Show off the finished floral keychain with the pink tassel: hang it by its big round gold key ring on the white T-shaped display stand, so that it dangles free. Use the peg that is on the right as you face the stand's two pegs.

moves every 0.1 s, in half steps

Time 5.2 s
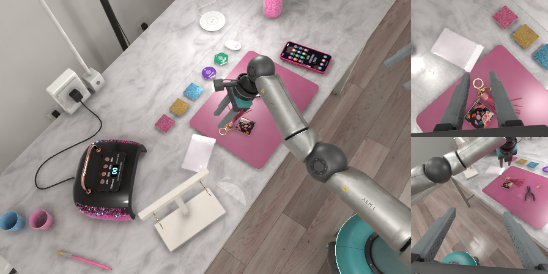C564 R600677370422554469485532593080e695690383 L492729369452587487473500596031e554684319

R500530500e499530503 L502532499e499530503
R500534500e500534500 L500534500e500534500
R500532500e500532500 L499532498e499534503
R500530500e499530503 L500530500e501530502
R500526500e497530503 L501526502e501528502
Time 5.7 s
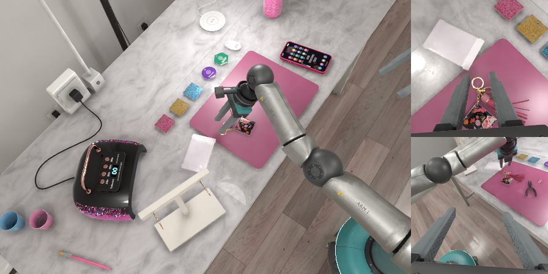C564 R600686370422554469485532593080e695698383 L493737369452587487473500596031e554692319

R500520500e495524504 L500520500e501524502
hold
hold
hold
hold
hold
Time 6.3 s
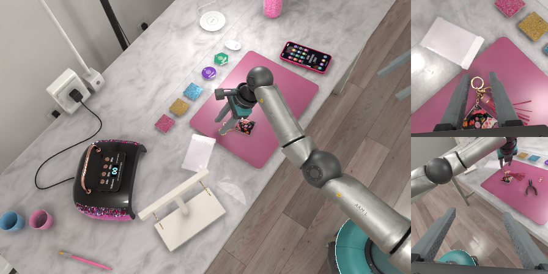C564 R600687370422554469485532593080e695701383 L493739369452587487473500596031e554695319

hold
L501506497
L503510497
L504512494
L503510497
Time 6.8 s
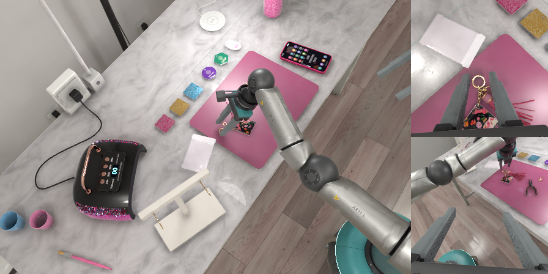C564 R600687370422554469485532593080e695701383 L493741368452587487473500596031e553698317

L503512497
L504512499
L501512497
L499512498
L500510500
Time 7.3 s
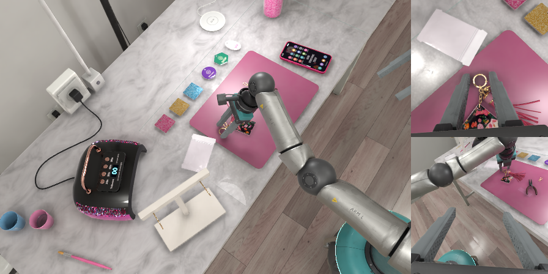C564 R600687370422554469485532593080e695701383 L494744368452587487473500596031e553701316

L500512500
L500512500
L500512500
L500500500
hold
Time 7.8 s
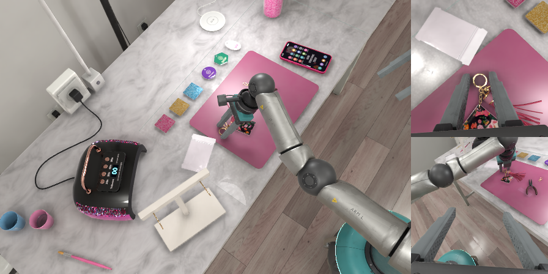C564 R600687370422554469485532593080e695701383 L494745368452587487473500596031e553702316

hold
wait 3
L500500500500500500497
hold
L498500501498500501497
L498500501498500501497
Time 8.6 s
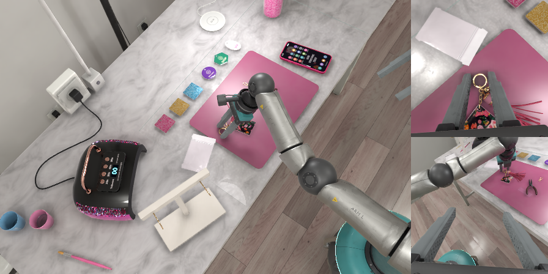C564 R600687370422554469485532593080e695701383 L494745368452586486473500596026e553701317

L500500500500500500500
L500500500500500500497
hold
L500500500500500500497
hold
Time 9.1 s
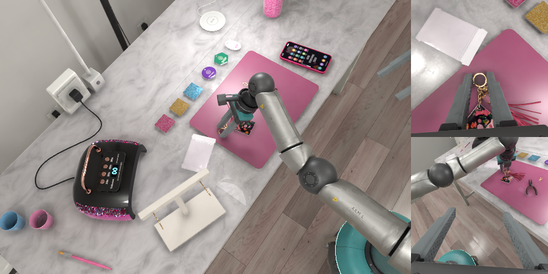C564 R600687370422554469485532593080e695702383 L494745368452586486473500596024e553701317

hold
hold
hold
L500494500
L500488500
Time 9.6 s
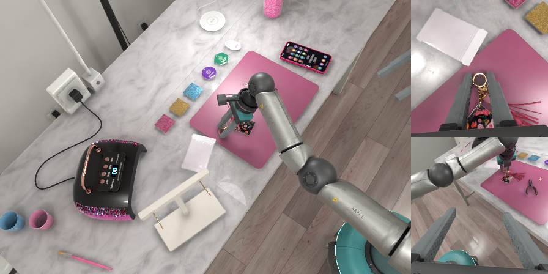C564 R600687370422554469485532593080e695702383 L494744368452586486473500596023e553701317

L500480500
L503476501
L504474499
L504476499
L503478497
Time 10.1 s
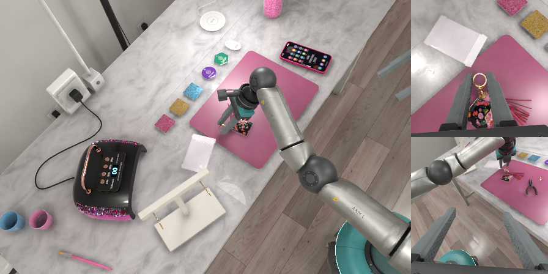C564 R600687370422554469485532593080e695702383 L494738368452587486473500596023e553698317

L504482494
L506490492
L509500490
L512510492
L513516494
